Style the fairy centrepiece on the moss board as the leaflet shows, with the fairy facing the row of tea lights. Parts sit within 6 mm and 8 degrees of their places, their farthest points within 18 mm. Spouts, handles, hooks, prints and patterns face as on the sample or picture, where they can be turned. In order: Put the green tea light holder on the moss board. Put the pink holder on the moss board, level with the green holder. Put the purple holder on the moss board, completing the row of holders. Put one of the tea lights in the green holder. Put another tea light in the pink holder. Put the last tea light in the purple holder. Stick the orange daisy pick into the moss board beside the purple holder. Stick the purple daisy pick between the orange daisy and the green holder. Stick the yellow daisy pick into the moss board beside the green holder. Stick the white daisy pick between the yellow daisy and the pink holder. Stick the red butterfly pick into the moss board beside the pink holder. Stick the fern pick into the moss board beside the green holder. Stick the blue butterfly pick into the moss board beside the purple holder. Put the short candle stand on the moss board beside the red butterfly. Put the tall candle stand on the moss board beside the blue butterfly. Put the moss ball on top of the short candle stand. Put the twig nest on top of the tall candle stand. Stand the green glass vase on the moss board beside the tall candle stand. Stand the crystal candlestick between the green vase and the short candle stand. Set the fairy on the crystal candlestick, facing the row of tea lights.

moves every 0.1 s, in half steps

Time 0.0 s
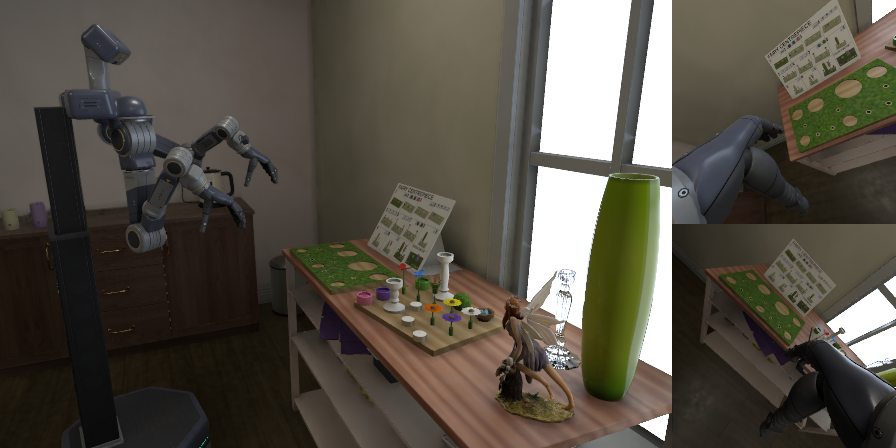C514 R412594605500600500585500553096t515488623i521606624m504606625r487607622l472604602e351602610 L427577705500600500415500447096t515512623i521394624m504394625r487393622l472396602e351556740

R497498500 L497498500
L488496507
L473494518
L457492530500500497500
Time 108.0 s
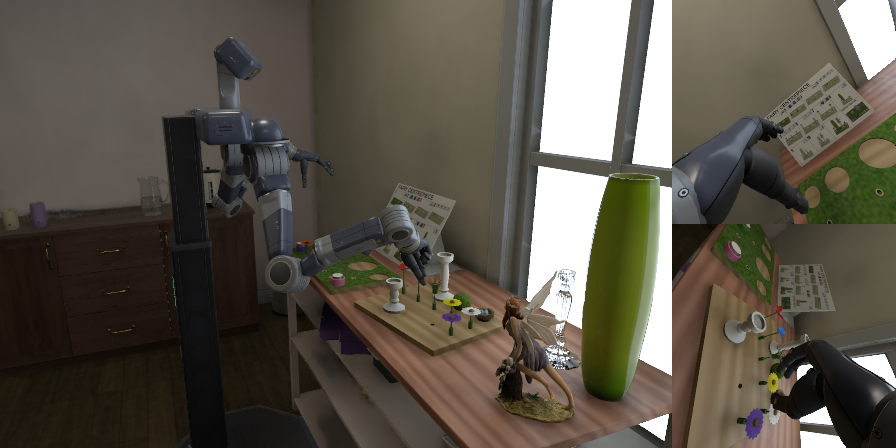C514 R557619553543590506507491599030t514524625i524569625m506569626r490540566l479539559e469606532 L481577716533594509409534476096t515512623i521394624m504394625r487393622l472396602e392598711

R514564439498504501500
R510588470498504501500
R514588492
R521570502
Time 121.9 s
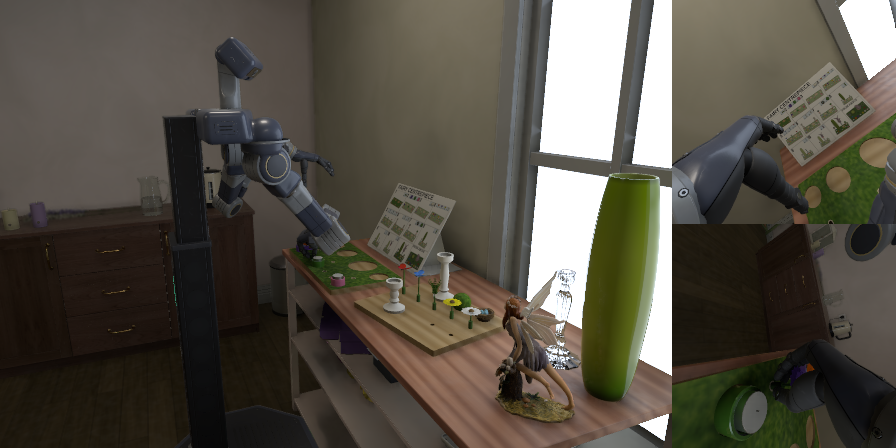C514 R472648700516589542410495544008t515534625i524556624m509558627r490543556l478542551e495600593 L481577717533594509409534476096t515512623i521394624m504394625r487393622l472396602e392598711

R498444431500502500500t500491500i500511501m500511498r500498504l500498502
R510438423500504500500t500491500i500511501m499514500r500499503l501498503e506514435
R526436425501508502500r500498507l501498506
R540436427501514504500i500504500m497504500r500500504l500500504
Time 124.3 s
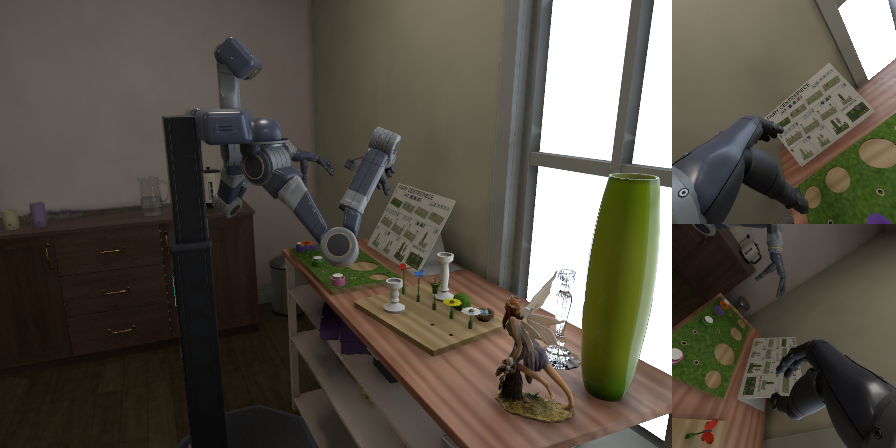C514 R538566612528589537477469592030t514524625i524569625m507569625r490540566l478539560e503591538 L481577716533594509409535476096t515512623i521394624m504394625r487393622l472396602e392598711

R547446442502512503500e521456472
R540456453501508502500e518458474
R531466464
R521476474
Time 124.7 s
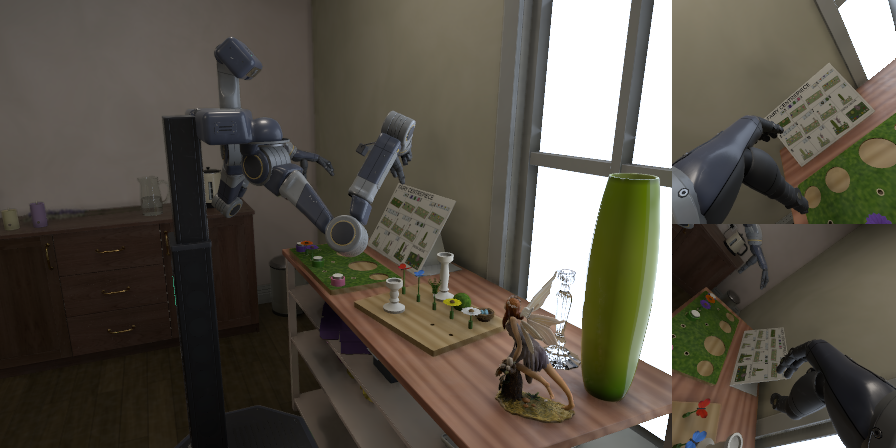C514 R547556601528589537484467593030t514524625i524569625m507569625r490540566l478539560e507582532 L481577716533594509409535476096t515512623i521394624m504394625r487393622l472396602e392598711

R509486486
hold
R497500500
hold
hold
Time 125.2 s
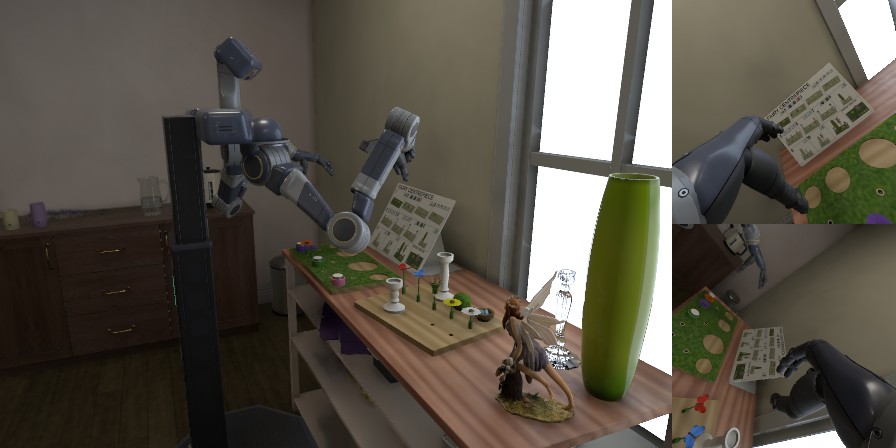C514 R549555599529589536484467593030t514524625i524569625m507569625r490540566l478539560e507580532 L481577716533594509409534476096t515512623i521394624m504394625r487393622l472396602e392598711

hold
B500498500
B500493500
B500486500
B500478500
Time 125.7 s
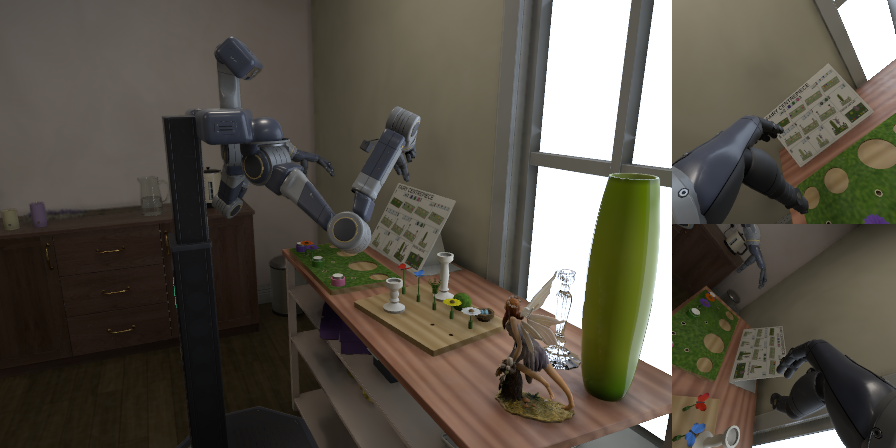C514 R549555598529589536484467593030t514524625i524569625m507569625r490540566l478539560e509580529 L482577715533594509409535476096t515512623i521394624m504394625r487393622l472396602e393598708

B500470500
B500463500
B500458500
B500452500
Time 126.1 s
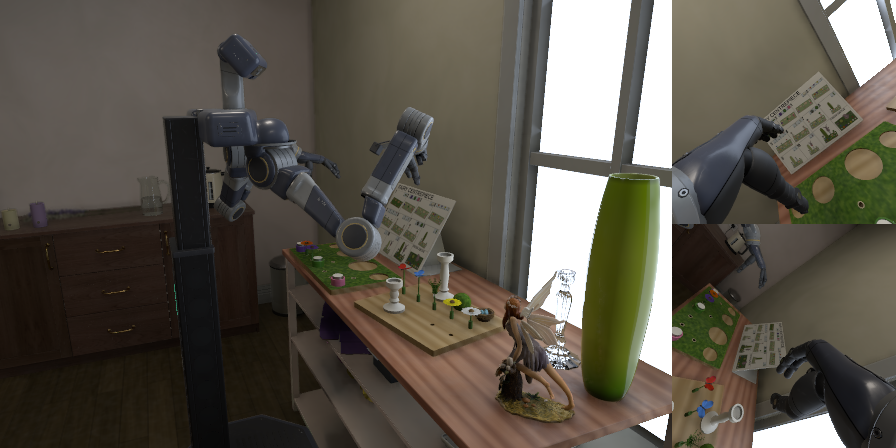C514 R555555582529589536484467593030t514524625i524569625m507569625r490540566l478539560e514580515 L488577699533594509409534476096t515512623i521394624m504394625r487393622l472396602e399598694

B500447500
B500443501
B500439500
B500436500
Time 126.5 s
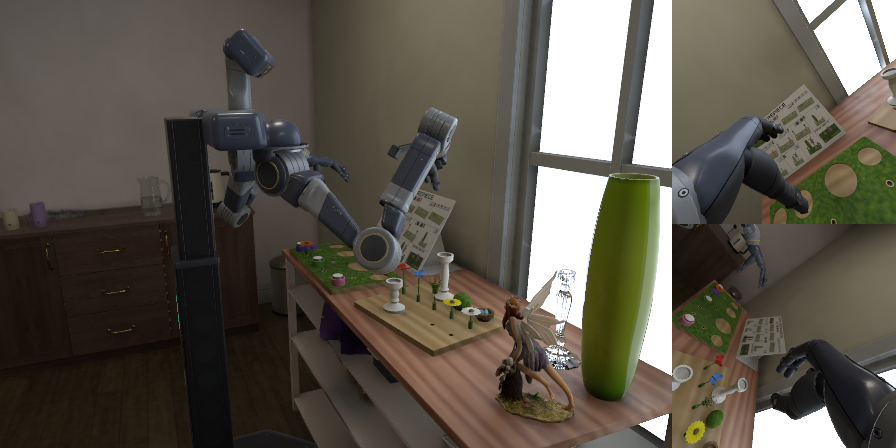C514 R564555559529589536484467593030t514524625i524569625m507569625r490540566l478539560e524580492 L497577676533594509409535476096t515512623i521394624m504394625r487393622l472396602e408598670

B500434500
B500432500
B500431500
B500432501
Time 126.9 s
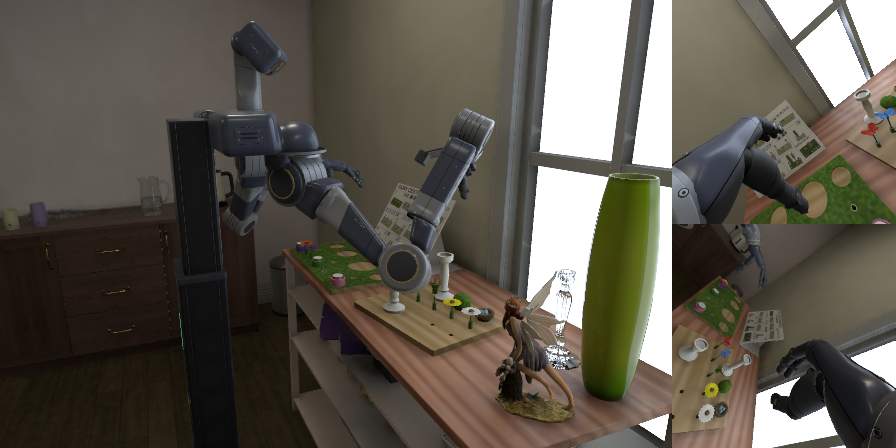C514 R576555531529589536484467593030t514524625i524569625m507569625r490540566l478539560e535580464 L508577648533594509409534476096t515512623i521394624m504394625r487393622l472396602e419598642

B500434501
B500436500
B500439500
B500442500
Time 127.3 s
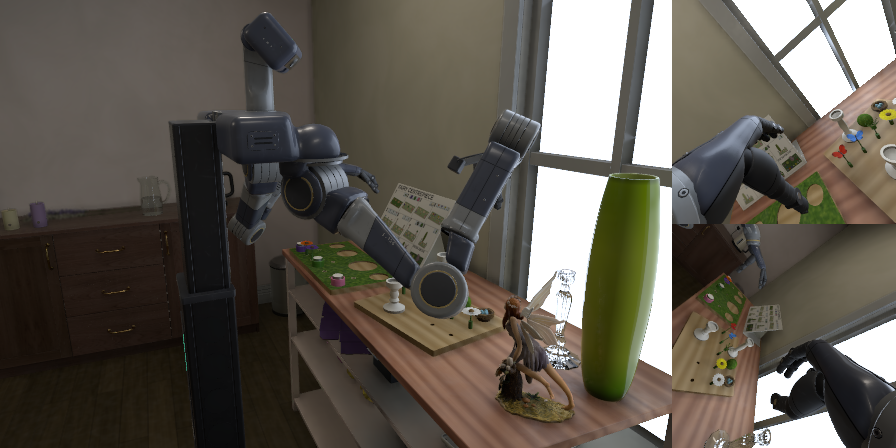C514 R587555504529589537484467593030t514524625i524569625m507569625r490540566l478539560e545580437 L519577621533594509409534476096t515512623i521394624m504394625r487393622l472396602e429598616

B500446500
B500451500
B500457500
B500464500
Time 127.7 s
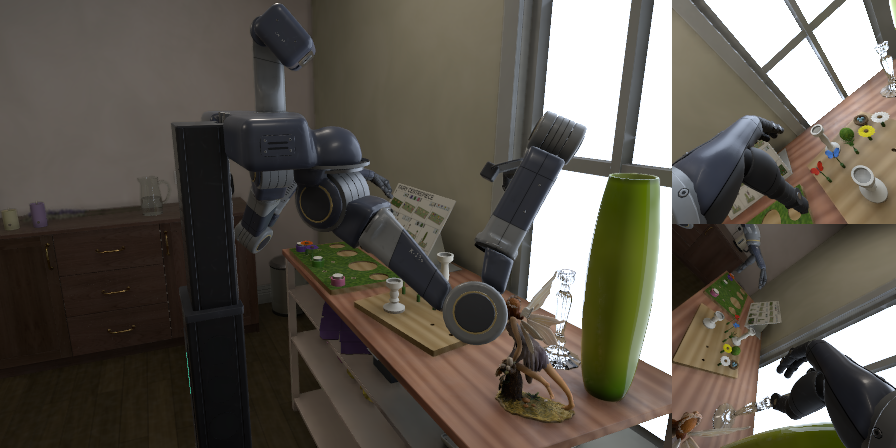C514 R595555483528589537484467593030t514524625i524569625m507569625r490540566l478539560e554580417 L527577600533594509409534476096t515512623i521394624m504394625r487393622l472396602e437598595

B500470500
B500477500
B500484500
B500492500
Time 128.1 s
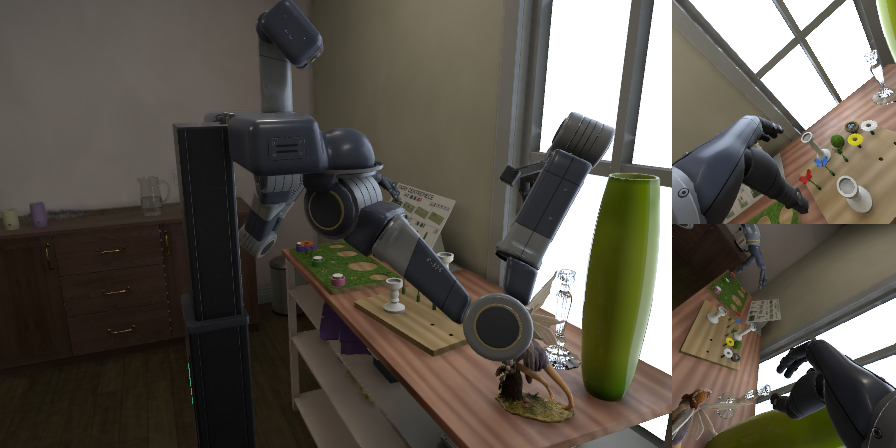C514 R599555474528589537484467593030t514524625i524569625m507569625r490540566l478539560e558580407 L531577591533594509409534476096t515512623i521394624m504394625r487393622l472396602e441598585

hold
hold
hold
hold
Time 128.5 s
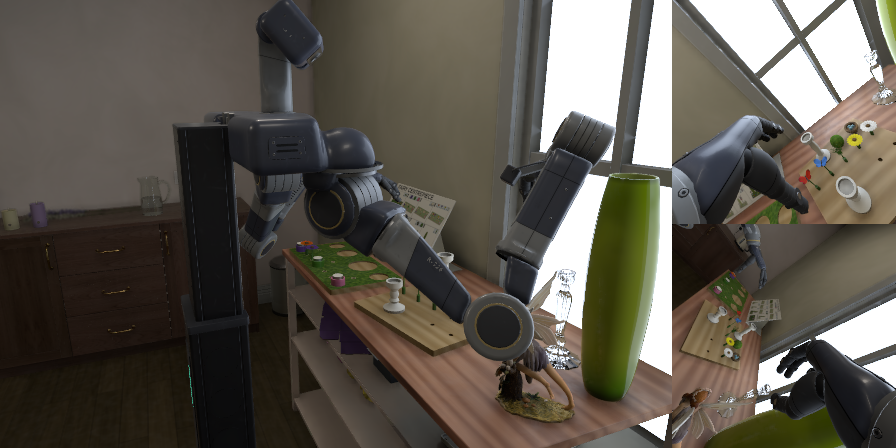C514 R599555474529589536484467593030t514524625i524569625m507569625r490540566l478539560e558580406 L531577591533594509409534475096t515512623i521394624m504394625r487393622l472396602e442598585

hold
hold
hold
hold
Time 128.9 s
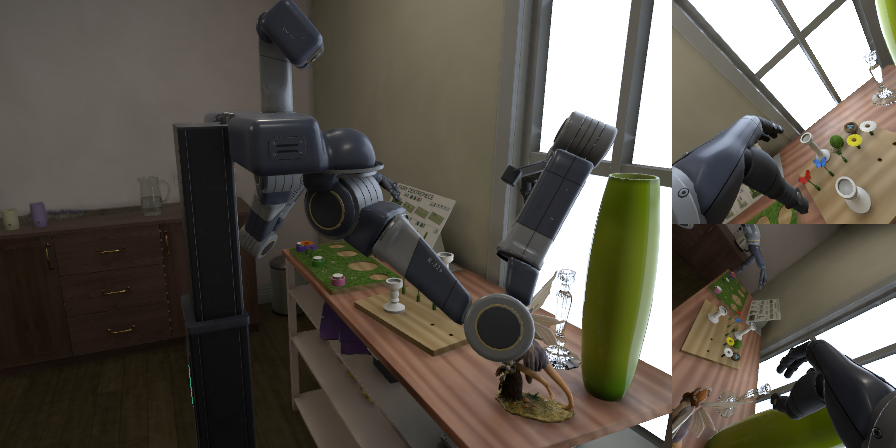C514 R599555473529589537484467593030t514524625i524569625m507569625r490540566l478539560e558580406 L531577590533594509409534476096t515512623i521394624m504394625r487393622l472396602e442598585

Lr500501500
Li501500500m501500500r500518501l500505503
Li502500500r501547490l503533506
Lm502500500r502563461l507560489
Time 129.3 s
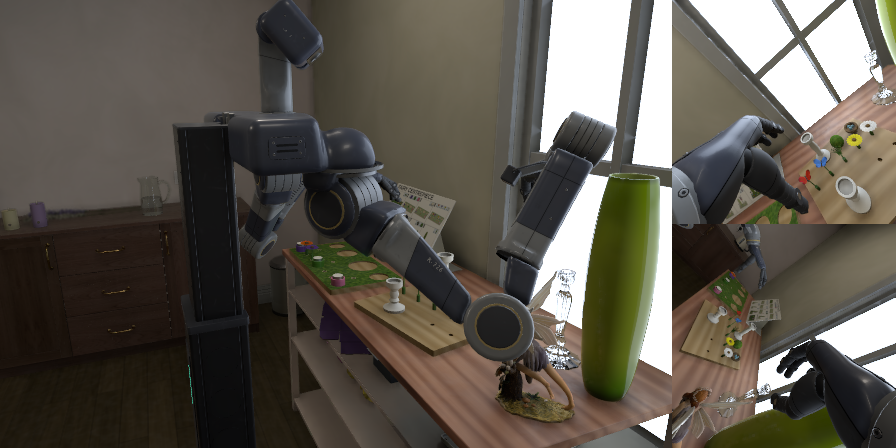C514 R599555474529589536484467593030t514524625i524569625m507569625r490540566l478539560e558580406 L531577591533594509409534476096t515512623i522395624m505394625r488413622l472404607e442598585

Li502500500r502546449l507559461
Lr501520456l503532454
Lr501503479l501507467
Ll501499490
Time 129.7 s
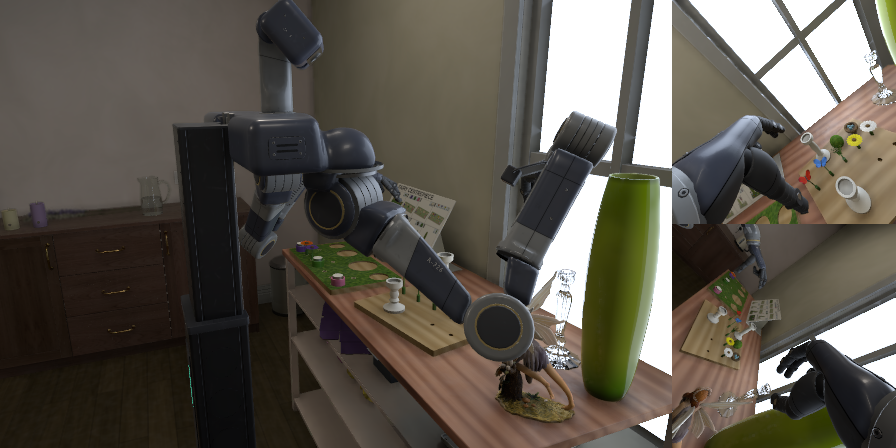C514 R599555474529589536484467593030t514524625i524569625m507569625r490540566l478539560e558580406 L531577591533594509409534476096t515512623i524395624m506394625r489459569l478461564e442598585

L499498498t500497501i500506501m500503500r501500497l501500496
L504486495t500489501i500515501m500512500r500500498
L511478492t500489501i500514501m500512500
L528494481501498502500t500488500i500511500m500512500
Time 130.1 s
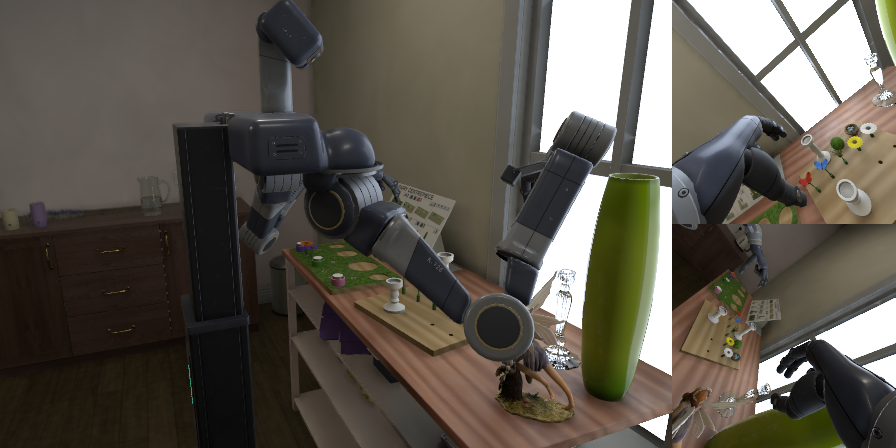C514 R599555474529589536484467593030t514524625i524569625m507569625r490540566l478539560e558580406 L533574590533594509409534476083t515503625i524408626m506403625r490460566l479461560e443595589

L546520471502496503500t500489500i500511500m500512500
L558544464505490506500t500487500i500511500m500512500
L561560462506484511500t500486500i500511500m500512500
L561568462508482514500t500488500i500512500m500512500
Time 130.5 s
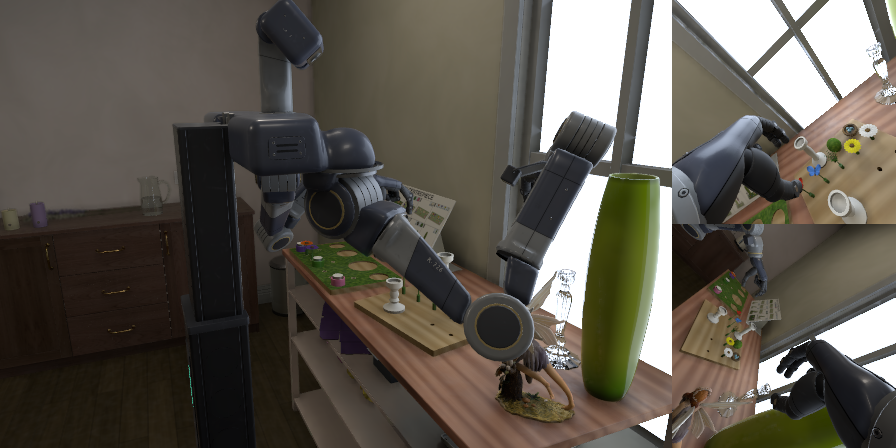C514 R599555474529589536484467593030t514524625i524569625m507569625r490540566l478539560e558580406 L545583583527595514409530470055t515489624i524420626m506417625r490460566l479461560e455596592

L560570463508480514500t500490500i500511500m500512500e580500507
L560570463510478513500t500491500i500506500m500510500e585498504
L560570463511478514500t500493500i500504500m500505500
L560570463509480516500t500497500m500503500
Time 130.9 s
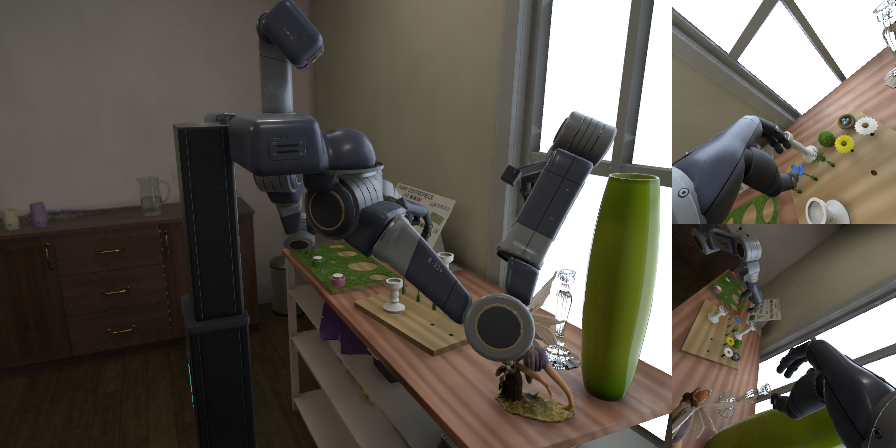C514 R599555474529589536484467593030t514524625i524569625m507569625r490540566l478539560e558580406 L558599575513596523412522457033t515478624i524430626m506430625r490460566l479461560e474596592

L560570463508480514500t500501500m500501500
L558570464508480514500t500496499i500503499m500504499r500500499l500500499
L558570464508480514500t500498500i500500499m500501500r500499500e586490465
L561570464508480514500i500499500r500500501
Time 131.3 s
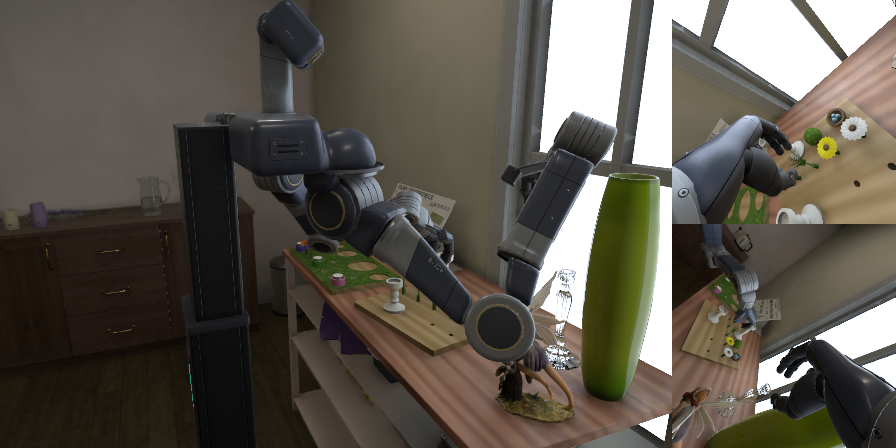C514 R599555473529589536484467593030t514524625i524569625m507569625r490540566l478539560e558580406 L571615567497595530418515445027t515475624i524433625m506433625r490460565l479461560e493595585

L561570464508480514500r500500501
L558574467508480514500
L554574472508482514500
L544570482506486511500
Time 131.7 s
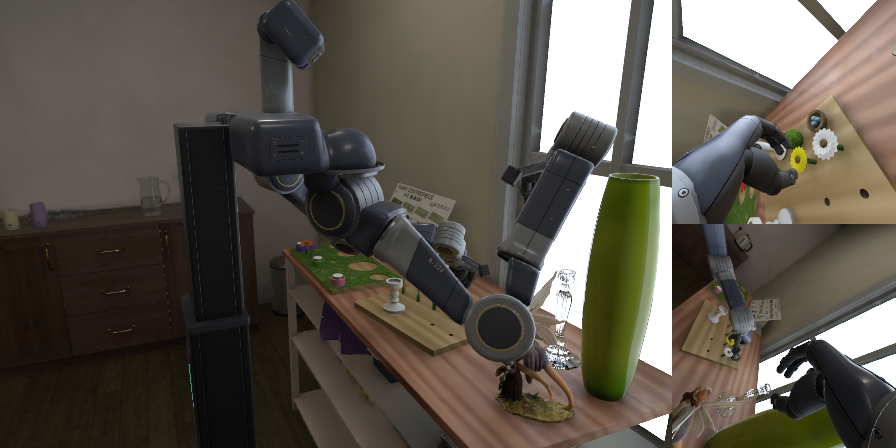C514 R599555473529589536484467593030t514524625i524569625m507569625r490540566l478539560e558580406 L584632560481592535426510434029t515475624i524431626m506432625r490460566l479461559e511593572

L530564493504492505500
L512550506501496502500
L500536513e500500497
L494522512
